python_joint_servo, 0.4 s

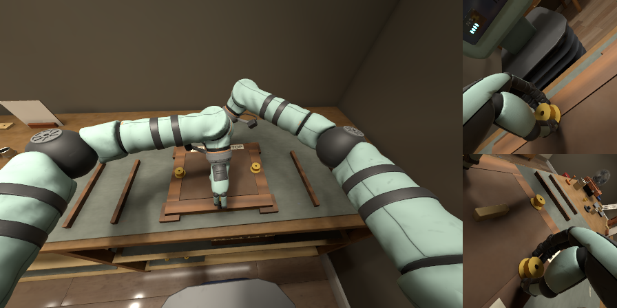R joints 88 29 -61 57 136 -90 -38, 584 -3 55, 0 -1 -100, -25 97 -1, 33, tips 13 17 104, 20 62 105, 6 62 105. L joints 93 31 -74 91 158 -111 -60, 385 -2 53, 0 -1 -100, 99 11 0, 21, tips 15 -22 104, 21 -55 106, 5 -55 105. Torso joints 186. Base. Camera 184 -9 462, 66 -8 -75, -9 -100 2
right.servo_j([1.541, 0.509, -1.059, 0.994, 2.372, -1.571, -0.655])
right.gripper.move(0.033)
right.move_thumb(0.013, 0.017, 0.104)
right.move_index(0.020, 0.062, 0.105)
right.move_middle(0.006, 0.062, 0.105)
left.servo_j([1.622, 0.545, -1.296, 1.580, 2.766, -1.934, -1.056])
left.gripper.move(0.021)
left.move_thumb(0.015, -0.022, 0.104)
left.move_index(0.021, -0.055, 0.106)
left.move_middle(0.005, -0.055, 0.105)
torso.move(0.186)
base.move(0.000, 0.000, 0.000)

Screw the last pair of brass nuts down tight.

right.servo_j([1.619, 0.330, -1.020, 0.631, 2.559, -1.952, -0.936])
right.gripper.move(0.032)
left.servo_j([1.636, 0.527, -1.305, 1.567, 2.785, -1.965, -1.064])
left.gripper.move(0.006)
left.move_thumb(0.013, -0.036, 0.100)
left.move_index(0.019, -0.046, 0.103)
left.move_middle(0.005, -0.050, 0.103)
base.move(0.000, 0.000, -0.001)
